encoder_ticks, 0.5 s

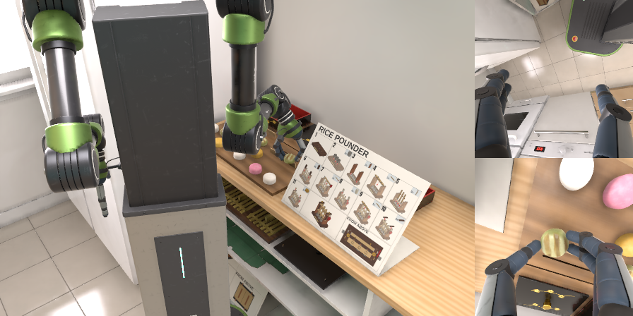R joints 26 -11 100 -42 -95 -82, 305 -421 77, -3 -3 -100, 58 81 -4, 37, tips 0 -27 145, 12 26 146, -12 27 146. L joints 3 -49 131 0 -108 0, 144 225 124, 25 1 -97, -97 -5 -25, 126, tips 0 75 145, 12 -74 147, -12 -74 147. Torso joints 837. Base. Camera -1011 -32 987, 82 -12 -56, -16 -99 -2
2349,1920,3183,1572,962,1111,37,0,-27,145,12,26,146,-12,27,146,2085,1496,3534,2047,823,2045,126,0,75,145,12,-74,147,-12,-74,147,837,0,0,2048

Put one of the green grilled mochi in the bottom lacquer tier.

2592,2113,3117,1628,852,1079,21,0,-23,144,12,21,145,-12,22,145,2086,1495,3534,2046,823,2044,126,0,75,145,12,-74,147,-12,-74,147,837,0,0,2048
